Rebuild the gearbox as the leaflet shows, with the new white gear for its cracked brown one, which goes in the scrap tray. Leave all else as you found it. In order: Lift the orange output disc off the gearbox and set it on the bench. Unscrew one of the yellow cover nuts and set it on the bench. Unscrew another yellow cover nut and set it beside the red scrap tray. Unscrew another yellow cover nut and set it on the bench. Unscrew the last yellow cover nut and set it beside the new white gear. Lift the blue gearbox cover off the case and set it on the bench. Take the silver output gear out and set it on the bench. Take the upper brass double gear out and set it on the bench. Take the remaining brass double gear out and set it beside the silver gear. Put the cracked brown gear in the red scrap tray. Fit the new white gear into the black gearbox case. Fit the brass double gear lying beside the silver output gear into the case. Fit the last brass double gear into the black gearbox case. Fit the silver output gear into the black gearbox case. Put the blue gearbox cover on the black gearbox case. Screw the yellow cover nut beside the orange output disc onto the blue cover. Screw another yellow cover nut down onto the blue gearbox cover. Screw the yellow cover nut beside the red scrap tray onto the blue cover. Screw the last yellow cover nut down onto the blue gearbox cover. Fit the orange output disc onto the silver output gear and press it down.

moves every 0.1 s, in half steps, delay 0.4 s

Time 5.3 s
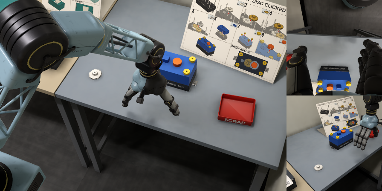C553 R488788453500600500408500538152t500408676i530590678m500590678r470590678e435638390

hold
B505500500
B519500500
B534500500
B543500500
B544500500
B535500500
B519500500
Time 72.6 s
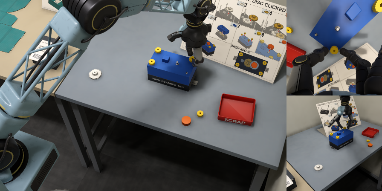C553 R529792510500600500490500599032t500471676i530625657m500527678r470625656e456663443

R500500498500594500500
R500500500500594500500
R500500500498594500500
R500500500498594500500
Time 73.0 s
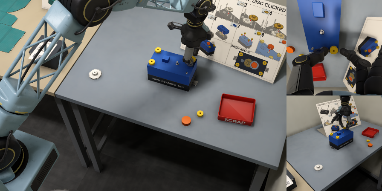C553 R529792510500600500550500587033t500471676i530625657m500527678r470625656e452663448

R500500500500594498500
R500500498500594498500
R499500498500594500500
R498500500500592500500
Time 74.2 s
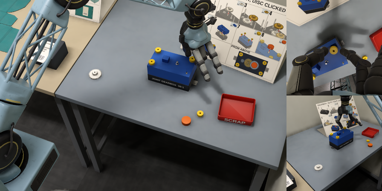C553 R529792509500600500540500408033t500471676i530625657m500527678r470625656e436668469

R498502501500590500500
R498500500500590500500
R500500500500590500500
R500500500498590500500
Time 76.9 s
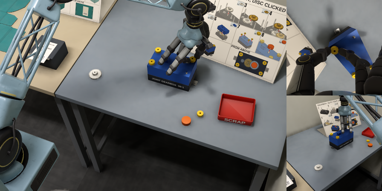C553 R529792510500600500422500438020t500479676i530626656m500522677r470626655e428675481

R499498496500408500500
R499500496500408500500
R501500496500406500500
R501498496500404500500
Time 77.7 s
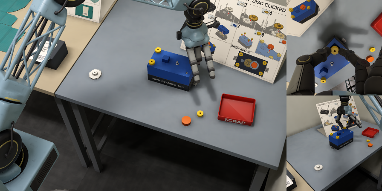C553 R529792510500600500546500411020t500479676i530626656m500522677r470626655e436667469

R505498497500404500500
R505498497502404500500
R504500499502404500500
R506500499500404500500
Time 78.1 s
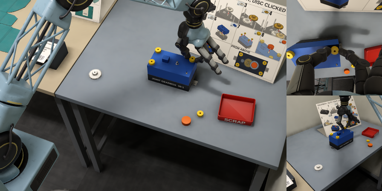C553 R529792510500600500592500462020t500479676i530626656m500522677r470626655e441665463

R506500499500404500500
R504500501500406500500
R504500501500406500500
R503500503500404500500
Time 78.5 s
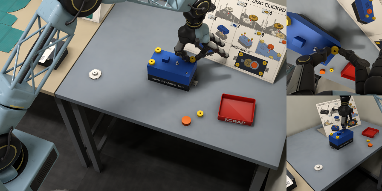C553 R529792510500600500595500532020t500479676i530626656m500522677r470626655e446663456

R503500503502404500500
R503500503502404500500
R501500502502404500500
R501500502500404500500
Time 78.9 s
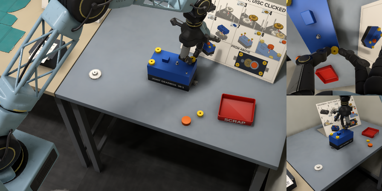C553 R529792510500600499552501585020t500479676i530626656m500522677r470626655e451663449

R501500502500404500500
R499500504500404500500
R500500502502406500500
R500500502502406500500
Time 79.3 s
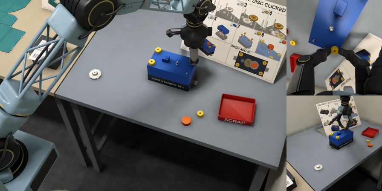C553 R529792509500600500484500599019t500479676i530626656m500522677r470626655e456663443

R498500501500404500500
R498500501500404500500
R498500501500404500500
R496500499500404502500
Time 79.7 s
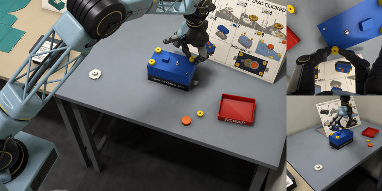C553 R529792509500600500424500565019t500480676i530626656m500522677r470626655e461664436

R496502499500404502500
R496502499500406500500
R497500497500406500500
R497500497500416502500
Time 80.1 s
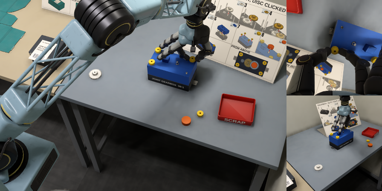C553 R529792510500600500400500499019t500479676i530626656m500522677r470626655e466666430

R497502497500452502500
R497502497500484500500
R497502497500498500500
hold
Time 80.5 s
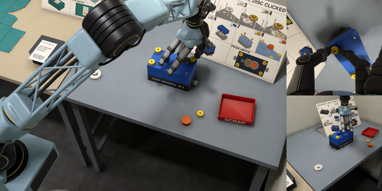C553 R529792510500600500419500442019t500479676i530626656m500522677r470626655e470669426

R497502495500498500500t500500501m500495498
R497500495500484500500t500500501m500499500
R499500498500474502500t500500499m500501500
R500502498500478502500t500501499
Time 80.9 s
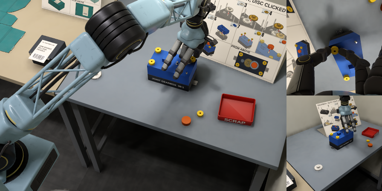C553 R529792510500600500427500431019t500479676i530626656m500522677r470626655e472670424

R499502498500496500500t500501499m500502500
R496500499500538500500t500500499m500502500
R498500500500574500500t500497499m500504500
R500500500498592500500m500503500
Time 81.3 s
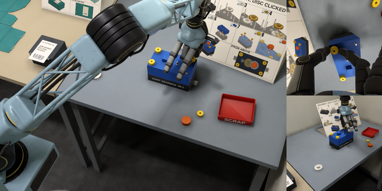C553 R529792510500600500438500422023t500477676i530626656m500523677r470626655e473671422

R500500500498594500500m500501500
R500500502500594500500m500499500
R500498500500594500500t500497500r500499501
R500498500500596500500i500499501m500500501
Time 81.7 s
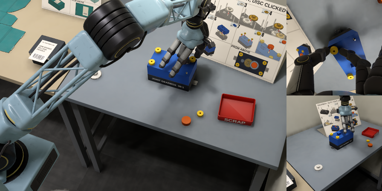C553 R529792510500600500410500457028t500475676i530626656m500526677r470626655e470668426

R500500502500594500500m500501501
R500500502498594500500m500502501r500499501
R500498500498594500500
R500498500500594498500
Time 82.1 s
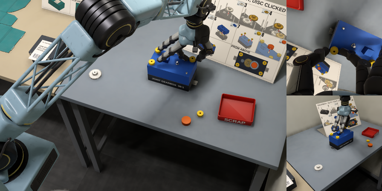C553 R529792510500600500403499526030t500472675i530626656m500525677r470626656e464665432

R500500500500594498500
R500500500500594500500
R500500502500594500500
R502498500500594500500
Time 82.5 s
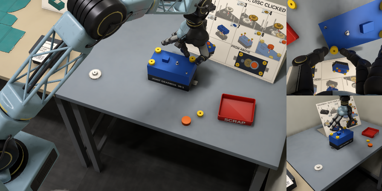C553 R529792510500600500436500577032t500471675i530625657m500527678r470625657e460664438

R500498500500594500500
R500500500500594500500
R500500500500594500500
R500500498500594500500
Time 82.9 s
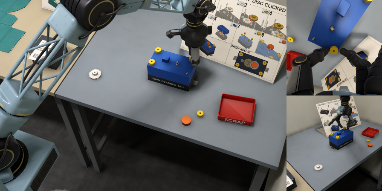C553 R529792510500600500511500599032t500471675i530625657m500527678r470625657e454662446

R500500498500594500500
R500500500500594500500
R500498500498594500500
R498500500498594500500
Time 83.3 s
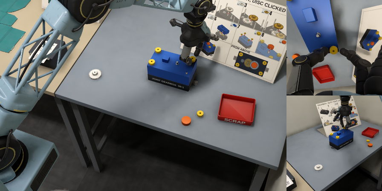C553 R529792510500600500573500568032t500471675i530625657m500527678r470625657e449663452

R498500500500594500500
R500500498500594500500
R500500498500594500500
R498500500500594500500
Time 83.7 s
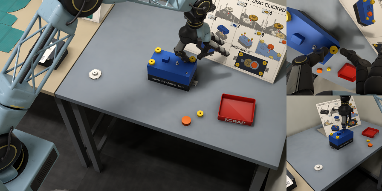C553 R529792510500600500600500504032t500471675i530625657m500527678r470625657e444664459

R498500501500594500500
R500500500500594500500
R500500500498592500500
R498500500498592500500
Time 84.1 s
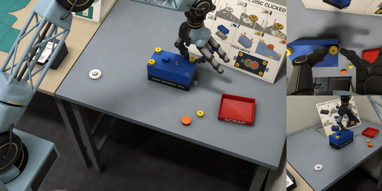C553 R529792509500600500578501438032t500471675i530625657m500527678r470625657e439666465

R498500501500592500500
R500500500500592500500
R500500500498590500500
R500500500498590500500
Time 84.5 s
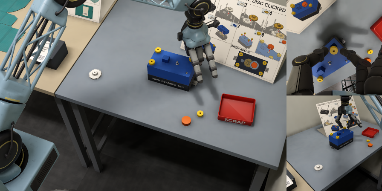C553 R529792509500600500520500402032t500471675i530625657m500527678r470625657e434669472

R500502500500590500500
R500502500500590500500
R500500500500590500500
R498500501500574500500
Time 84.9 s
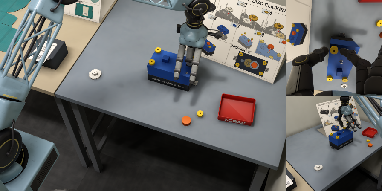C553 R529792510500600500461500408032t500471675i530625657m500527678r470625657e431671476

R500500500500538500500
hold
hold
hold
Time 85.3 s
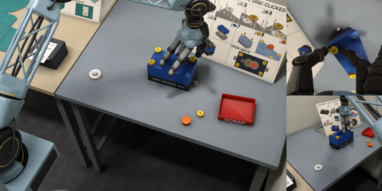C553 R529792510500600500412500452032t500471675i530625657m500527678r470625657e427676482

Rt500506501i500501499m500497501r500501499
Rm500493498
hold
Rt500505500m500493498r500501499
Rt500506499m500493497
